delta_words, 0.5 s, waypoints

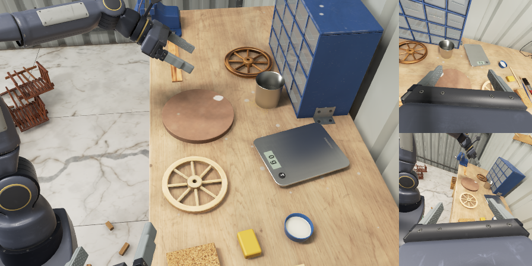R -128 496 225, 7 39 92, 90 -43 11, 110. L -31 557 759, 85 52 -11, 0 -21 -98, 110. Camera 789, 0 75 67, 100 1 0

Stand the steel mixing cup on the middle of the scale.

R right 1 tipaway 0 L right 166 down 99 away 66 tipaway 10 ccw 8 tipleft 13
